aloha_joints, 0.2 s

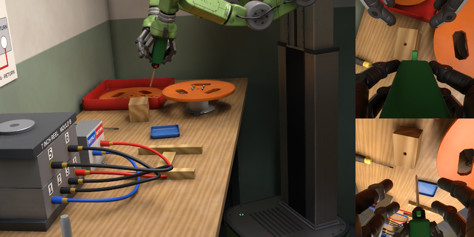R joints -4 -30 74 71 161 116 -21, 508 -84 233, 30 36 -88, -95 20 -24, 60, tips 18 -37 147, 18 39 147, -18 32 147, -18 -31 147. L joints -14 -15 69 62 61 -125 51, 519 16 241, 18 -34 -92, -95 17 -25, 35, tips 18 25 146, 18 -26 146, -18 -25 146, -18 24 146. Torso joints 814. Base. Camera 1111 1886 617, -31 -90 -30, -93 35 -7
[-0.237, -0.264, 1.212, 1.088, 1.072, -2.190, 0.887, 0.28, 0.018, 0.025, 0.146, 0.018, -0.026, 0.146, -0.018, -0.025, 0.146, -0.018, 0.024, 0.146, -0.065, -0.525, 1.300, 1.234, 2.816, 2.028, -0.361, 0.48, 0.018, -0.037, 0.147, 0.018, 0.039, 0.147, -0.018, 0.032, 0.147, -0.018, -0.031, 0.147, 0.814, 0.000, 0.000, 0.000]

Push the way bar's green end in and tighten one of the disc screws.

[-0.240, -0.225, 1.199, 1.044, 1.120, -2.177, 0.864, 0.16, 0.018, -0.010, 0.129, 0.019, 0.023, 0.117, -0.017, 0.023, 0.117, -0.017, -0.023, 0.117, -0.084, -0.519, 1.290, 1.234, 2.816, 2.012, -0.340, 0.41, 0.018, -0.032, 0.147, 0.018, 0.034, 0.147, -0.018, 0.027, 0.147, -0.018, -0.026, 0.147, 0.814, 0.000, 0.000, 0.000]
